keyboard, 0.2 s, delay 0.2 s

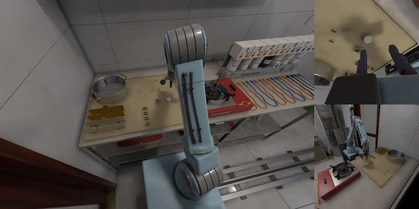R 97 514 583, 0 100 1, 84 1 -55, 48. Base. Head -12 51. Camera 648, 0 77 64, 100 0 0

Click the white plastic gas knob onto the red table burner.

> a5 f27 s1
